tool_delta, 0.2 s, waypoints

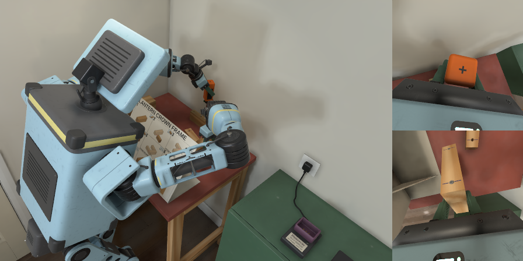R 132 902 965, -4 100 4, 75 0 67, 37. L 143 826 1292, 62 77 16, 26 0 -97, 42. Base. Camera 1072, 5 65 76, 100 -8 0

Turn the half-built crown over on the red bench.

R510500498500482500490 L500500498501501500490 B499500500
